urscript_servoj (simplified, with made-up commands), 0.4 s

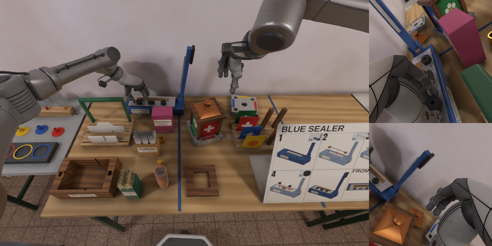R joints 85 62 -65 113 -111 76 -117, 584 -115 323, 0 1 -100, 98 19 0, 64, tips 12 11 134, 26 91 135, 7 91 136, -11 43 71. L joints 64 47 -65 65 113 -61 -62, 738 251 81, 0 1 -100, -17 99 1, 23, tips 15 -30 134, 27 -70 136, 6 -69 135, -11 -46 60. Torso joints 761. Base. Head 2 50. Camera 135 2 654, 63 3 -77, 4 -100 0
right: servoj([1.4911, 1.0737, -1.1420, 1.9782, -1.9385, 1.3276, -2.0471])
right: rq_move(98)
right: set_thumb([0.012, 0.011, 0.134])
right: set_index([0.026, 0.091, 0.135])
right: set_middle([0.007, 0.091, 0.136])
right: set_ring([-0.011, 0.043, 0.071])
left: servoj([1.1228, 0.8259, -1.1413, 1.1272, 1.9662, -1.0643, -1.0904])
left: rq_move(198)
left: set_thumb([0.015, -0.030, 0.134])
left: set_index([0.027, -0.070, 0.136])
left: set_middle([0.006, -0.069, 0.135])
left: set_ring([-0.011, -0.046, 0.060])
set_torso([0.761])
set_base([0.000, 0.000, 0.0000])
set_head([0.0408, 0.8777])

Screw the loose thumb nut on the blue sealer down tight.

right: servoj([1.4906, 1.0716, -1.1431, 1.9745, -1.9392, 1.3267, -2.0491])
right: rq_move(97)
right: set_thumb([0.012, 0.010, 0.134])
right: set_ring([-0.011, 0.043, 0.070])
left: servoj([1.1221, 1.0011, -1.4003, 1.5490, 1.3687, -0.5774, 0.1089])
left: rq_move(180)
left: set_thumb([0.015, -0.027, 0.134])
left: set_index([0.027, -0.074, 0.136])
left: set_middle([0.006, -0.075, 0.135])
set_base([0.000, 0.000, -0.0004])
